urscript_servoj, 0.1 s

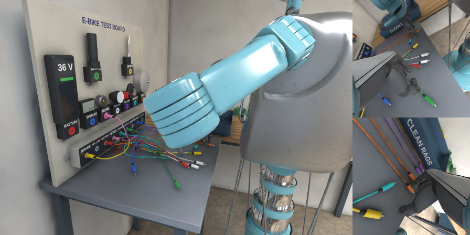R joints 79 10 -114 100 76 -95 167, 314 -85 29, -29 13 -95, 23 -95 -20, 49, tips 15 3 124, 15 91 125, 6 43 74. L joints 48 64 -71 127 68 -56 -2, 313 192 87, -20 10 -97, -44 88 18, 11, tips 18 -28 107, 17 -66 108, 6 -43 74. Torso joints 336. Base. Camera 33 769 429, 45 -84 -30, -87 -48 4
servoj([1.3783, 0.1821, -1.9929, 1.7528, 1.3285, -1.6528, 2.9149]) # right
rq_move(125) # right
set_thumb([0.015, 0.003, 0.124]) # right
set_index([0.015, 0.091, 0.125]) # right
set_middle([0.006, 0.043, 0.074]) # right
servoj([0.8384, 1.1252, -1.2399, 2.2209, 1.1899, -0.9700, -0.0397]) # left
rq_move(225) # left
set_thumb([0.018, -0.028, 0.107]) # left
set_index([0.017, -0.066, 0.108]) # left
set_middle([0.006, -0.043, 0.074]) # left
set_torso([0.336])
set_base([0.000, 0.000, 0.0000])

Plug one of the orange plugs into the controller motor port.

servoj([1.3848, 0.1487, -2.0066, 1.7272, 1.3780, -1.7333, 2.9193]) # right
rq_move(155) # right
set_thumb([0.016, 0.011, 0.114]) # right
set_index([0.016, 0.080, 0.110]) # right
set_middle([0.006, 0.044, 0.075]) # right
rq_move(224) # left
set_index([0.018, -0.066, 0.107]) # left
set_middle([0.006, -0.043, 0.073]) # left
